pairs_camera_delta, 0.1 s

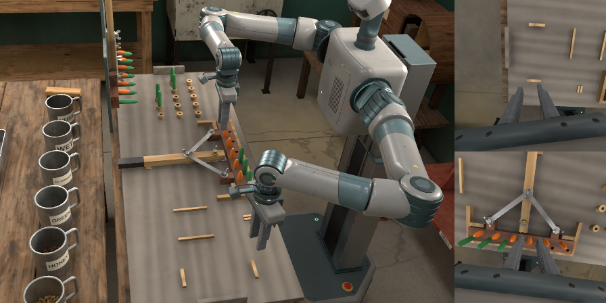R -16 -100 1740, -8 77 64, -21 -64 74, 30. L 82 237 1325, -8 76 65, -39 -62 68, 34. Base. Camera 1204, 8 -76 -64

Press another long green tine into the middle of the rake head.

R: position x=-46 y=-28 z=+38 rotation rx=+0.2 ry=-0.1 rz=+0.2 | L: position x=+0 y=+1 z=+0 | base forward=+0 left=+0 turn_left=+0.0
